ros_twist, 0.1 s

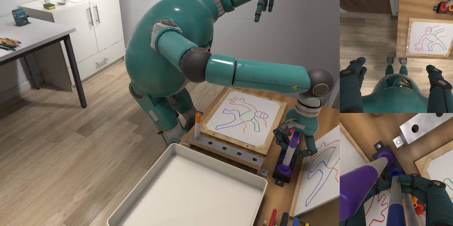R 615 -385 862, -2 0 -100, -88 47 1, 13, tips 0 -19 129, 12 11 131, -12 12 131. L 371 23 1128, 0 0 -100, 0 -100 0, 126, tips 0 75 145, 12 -74 147, -12 -74 147. Base. Camera 594 -1041 1424, -42 68 -60, 86 51 -1

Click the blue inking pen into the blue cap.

right_twist: {linear: {x: -0.001, y: 0.000, z: 0.027}, angular: {x: 0.00, y: 0.00, z: 0.00}}
right_gripper: {position: 0.026}
right_thumb: {thumb_x: 0.000, thumb_y: 0.000, thumb_z: 0.000}
right_index: {index_x: 0.000, index_y: 0.027, index_z: 0.001}
right_middle: {middle_x: 0.000, middle_y: 0.024, middle_z: -0.001}
left_twist: {linear: {x: 0.000, y: 0.000, z: 0.000}, angular: {x: 0.00, y: 0.00, z: 0.00}}
left_gripper: {position: 0.126}
left_thumb: {thumb_x: 0.000, thumb_y: 0.000, thumb_z: 0.000}
left_index: {index_x: 0.000, index_y: 0.000, index_z: 0.000}
left_middle: {middle_x: 0.000, middle_y: 0.000, middle_z: 0.000}
cmd_vel: {linear: {x: 0.000, y: 0.000}, angular: {z: 0.00}}
